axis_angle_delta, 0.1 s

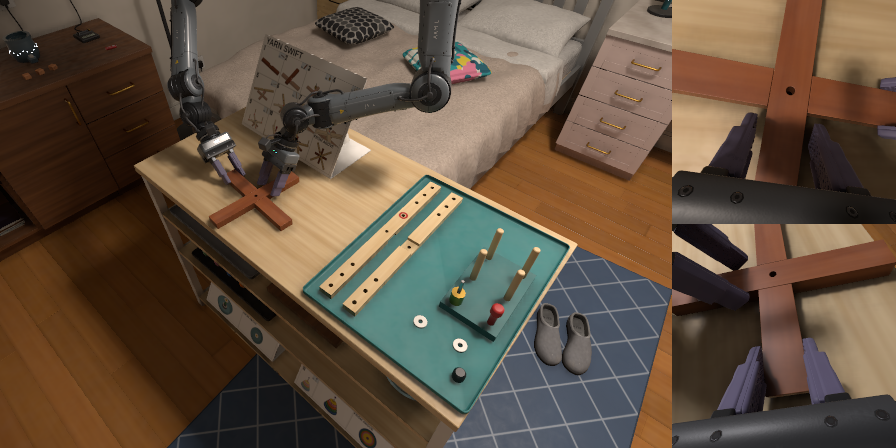R 428 -92 21, 10 74 -67, 99 -13 0, 39. L 396 25 27, 52 -7 -85, -13 -99 0, 54. Base. Camera 948 739 825, -52 -44 -74, -64 76 0

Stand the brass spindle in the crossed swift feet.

right position: 0.0 0.0 0.0; rotation: 0.62 0.52 0.59 0.1; gripper: 3.0
left position: -0.5 2.1 2.4; rotation: -0.20 0.24 0.95 1.6
base: 0.0 0.0 0.0
